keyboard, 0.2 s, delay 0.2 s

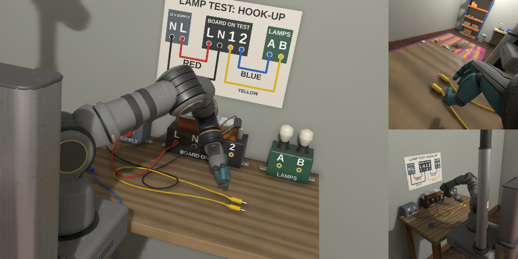R 165 546 1074, 47 88 -4, -14 3 -99, 13, tips 14 21 91, 14 58 92, 5 36 62. Base. Camera 596, 5 35 93, 99 -13 0

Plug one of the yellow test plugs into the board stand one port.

> d7 f14
